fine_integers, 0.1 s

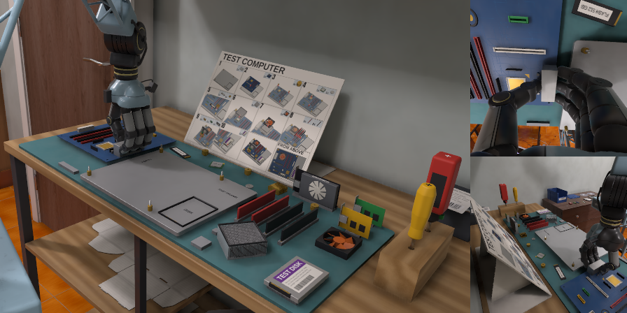R 549 476 51, 0 0 -100, 22 -97 0, 22, tips 0 -23 175, 30 22 177, 0 22 177, -30 22 177. Base. Camera 79 -598 514, 57 72 -39, 80 -59 8
54877,47617,5076,-31212,-3525,24,2192,0,-2301,17497,3034,2212,17716,0,2220,17724,-3034,2233,17716,0,0,0

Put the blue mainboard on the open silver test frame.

54920,47507,5262,-31224,-3582,28,692,0,441,16253,3034,853,17256,0,862,17265,-3034,879,17255,-22,0,-1
